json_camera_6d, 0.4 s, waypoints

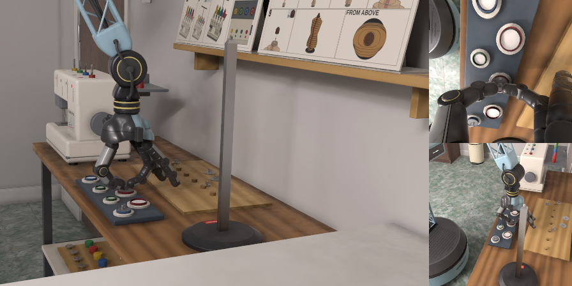R -205 103 1344, -4 98 21, 81 -9 58, 5, tips 0 -16 157, 30 115 165, 0 12 159, -30 115 164. Camera 418, 4 -98 -21
{"arm": {"position": [-0.205, 0.103, 1.344], "rotation": [-0.584, -0.192, 0.789, 0.811, -0.091, 0.578], "gripper": 0.005, "thumb": [0.000, -0.016, 0.157], "index": [0.030, 0.115, 0.165], "middle": [0.000, 0.012, 0.159], "ring": [-0.030, 0.115, 0.164]}}

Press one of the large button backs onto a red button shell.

{"arm": {"position": [-0.205, 0.103, 1.344], "rotation": [-0.586, -0.190, 0.787, 0.809, -0.088, 0.581], "gripper": 0.008, "thumb": [0.000, -0.018, 0.157], "index": [0.030, 0.116, 0.165], "middle": [0.000, 0.013, 0.159], "ring": [-0.030, 0.115, 0.164]}}
